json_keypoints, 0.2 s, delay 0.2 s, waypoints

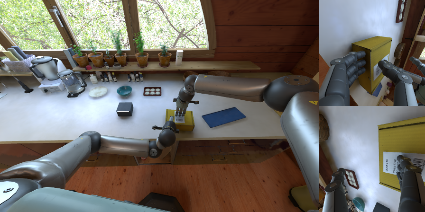R 699 -45 123, 51 4 -86, -86 -6 -51, 126, tips 0 -76 145, 23 68 149, 0 71 147, -23 71 148. L 565 4 77, 79 -5 -61, 61 -5 79, 29, tips 0 24 145, 23 -24 146, 0 -23 147, -23 -23 147. Base. Head 9 45. Camera 134 13 667, 70 11 -71, 16 -99 0
{"right": {"points": [637.9, -49.9, 226.3, 761.7, -40.5, 160.5, 636.4, -49.3, 85.8], "thumb": [0.0, -75.6, 144.8], "index": [23.0, 67.9, 149.1], "middle": [0.0, 71.2, 147.3], "ring": [-23.0, 71.1, 147.5]}, "left": {"points": [470.7, 10.6, 150.9, 580.3, 3.0, 96.8, 550.1, 5.4, 57.8], "thumb": [0.0, 24.3, 144.9], "index": [23.0, -24.0, 146.5], "middle": [0.0, -22.8, 146.5], "ring": [-23.0, -22.6, 146.6]}, "base": [0.0, 0.0, 0.000], "head": [0.158, 0.782]}

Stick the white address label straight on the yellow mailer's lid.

{"right": {"points": [620.6, -52.3, 219.5, 744.7, -42.3, 154.3, 619.8, -51.3, 79.0], "thumb": [0.0, -75.7, 144.8], "index": [23.0, 74.1, 146.5], "middle": [0.0, 79.8, 144.1], "ring": [-23.0, 76.8, 145.3]}, "left": {"points": [472.2, 10.6, 150.5, 581.8, 3.3, 96.2, 551.3, 5.2, 57.1], "thumb": [0.0, 24.5, 144.9], "index": [23.0, -22.8, 146.5], "middle": [0.0, -22.9, 146.4], "ring": [-23.0, -22.7, 146.5]}, "base": [0.4, -0.5, 0.000], "head": [0.146, 0.785]}
